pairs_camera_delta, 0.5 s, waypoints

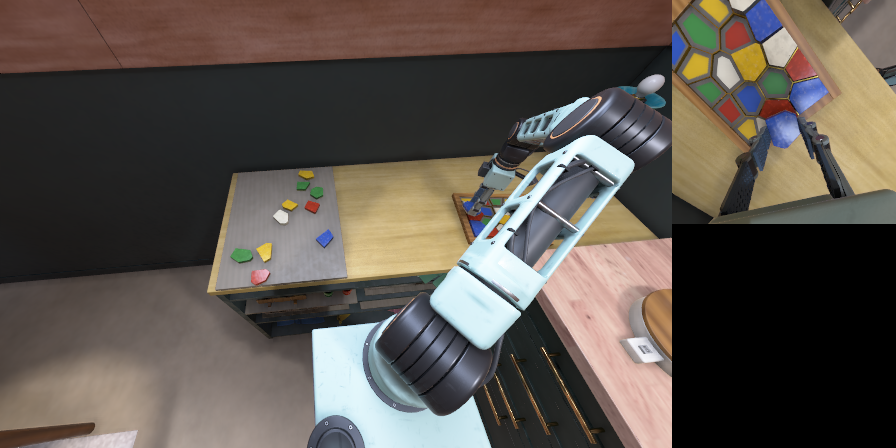R 493 -68 840, -1 59 81, -43 73 -54, 48. Base. Head -6 54. Camera 1541, 0 -58 -81

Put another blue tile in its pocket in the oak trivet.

position x=+73 y=-9 z=+16 rotation rx=+1.0 ry=-7.1 rz=-11.5 grip=-8 | base forward=+0 left=+0 turn_left=+0.0 | head pan=-0.1 tilt=-0.2
